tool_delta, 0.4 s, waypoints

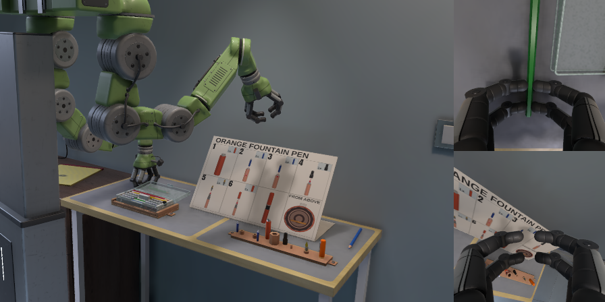R 145 238 1491, 43 82 37, 90 -44 -5, 14, tips 18 -15 131, 18 15 130, -18 15 131, -18 -16 131. L -308 598 1785, 0 100 0, -55 0 -83, 5, tips 18 11 130, 18 -10 130, -18 -11 130, -18 10 130. Base. Camera 598, 1 23 97, 100 -4 0

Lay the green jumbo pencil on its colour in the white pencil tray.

R500500500500500500499t500500500i500499500m500499500r500500500 L509502448497504496495t500498499i500504498m500504498r500495498 B500500500
